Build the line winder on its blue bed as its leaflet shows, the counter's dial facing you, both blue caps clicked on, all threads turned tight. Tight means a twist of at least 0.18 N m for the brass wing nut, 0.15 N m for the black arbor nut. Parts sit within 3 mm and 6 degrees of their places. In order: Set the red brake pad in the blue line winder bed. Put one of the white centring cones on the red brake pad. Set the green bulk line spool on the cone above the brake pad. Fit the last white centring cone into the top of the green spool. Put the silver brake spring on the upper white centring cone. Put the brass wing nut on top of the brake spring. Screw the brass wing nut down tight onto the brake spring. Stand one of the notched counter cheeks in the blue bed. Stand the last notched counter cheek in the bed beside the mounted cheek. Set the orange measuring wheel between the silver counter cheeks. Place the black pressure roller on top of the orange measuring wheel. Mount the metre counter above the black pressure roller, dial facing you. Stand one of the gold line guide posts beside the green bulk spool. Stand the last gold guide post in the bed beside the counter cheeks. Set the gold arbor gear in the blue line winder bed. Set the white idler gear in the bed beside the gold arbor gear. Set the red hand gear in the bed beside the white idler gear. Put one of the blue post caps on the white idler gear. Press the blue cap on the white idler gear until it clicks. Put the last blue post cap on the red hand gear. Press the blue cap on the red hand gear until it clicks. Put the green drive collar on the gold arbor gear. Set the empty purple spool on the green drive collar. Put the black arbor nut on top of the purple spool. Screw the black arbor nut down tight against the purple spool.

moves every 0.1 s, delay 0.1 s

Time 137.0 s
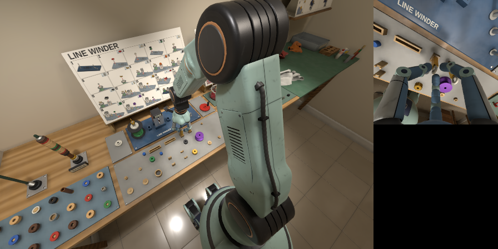C553 R495650356499600501585500553018t500483646i515509646m485509647e521522304

Rt500504500i496498500m505497500
Rt500504500i496498500m505498500
Rt500504500i496497500m505497500
Rt500499500i498498500m501500500
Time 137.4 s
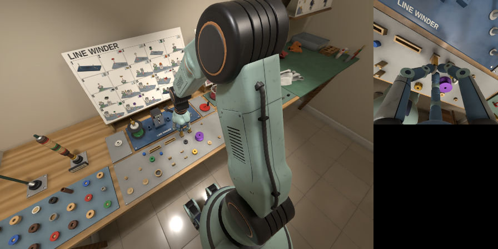C553 R495650356499600501585500553007t500488647i510506647m490506647e521522304

Rt500503498i497497497m504497497
Rt500507496i493495495m508494494
Rm508495495
hold
